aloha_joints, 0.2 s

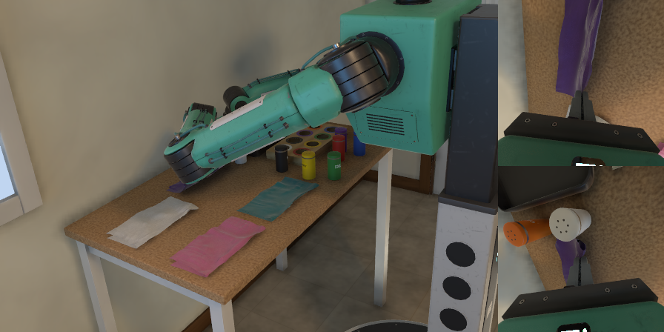R joints 61 21 -79 78 49 -75 -32, 693 -82 62, 30 0 -96, -96 0 -30, 2. L joints 60 21 -77 79 48 -77 -32, 694 87 65, 30 1 -95, -95 0 -30, 2. Torso joints 726. Base. Camera -359 1152 779, 56 -71 -43, -81 -58 -8
[1.054, 0.373, -1.345, 1.374, 0.833, -1.338, -0.564, 0.02, 1.068, 0.368, -1.374, 1.366, 0.855, -1.313, -0.550, 0.02, 0.726, 0.000, 0.000, 0.000]

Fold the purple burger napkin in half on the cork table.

[1.030, 0.405, -1.386, 1.453, 0.763, -1.307, -0.484, 0.02, 1.037, 0.396, -1.393, 1.436, 0.788, -1.295, -0.489, 0.03, 0.725, 0.000, 0.000, 0.000]
